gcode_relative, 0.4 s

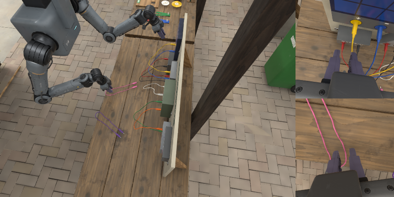R 292 -129 89, 25 8 -97, 30 -95 0, 21. L 633 260 311, 50 0 -87, 0 -100 0, 21. Base. Camera 681 -776 1242, -7 47 -88, 99 15 0

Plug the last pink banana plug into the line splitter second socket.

T1 G91 G1 X9.4 Y4.3 Z0.4 A0.4 B-0.7 C0.7 S20.8
T2 G91 G1 X-5.1 Y-2.9 Z-5.0 A0.0 B0.0 C0.5 S21.3
